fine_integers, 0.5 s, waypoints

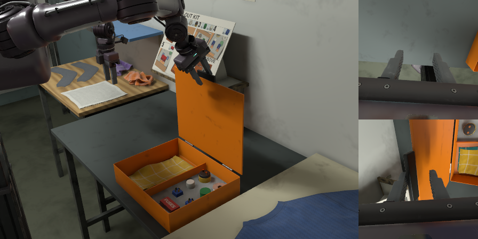R 614 -76 1170, 46 13 -88, -84 -24 -48, 37. L 366 316 1072, 1 0 -100, 27 -96 0, 50. Base. Camera 135 -1228 1646, 28 85 -45, 94 -34 -6
61365,-7606,117009,-21700,16328,-4167,3743,36587,31616,107174,31088,4339,113,5033,0,0,0

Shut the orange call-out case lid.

54464,-9671,116255,-21331,16074,-4461,3431,36586,31603,107174,31088,4336,112,5033,7,-9,-3
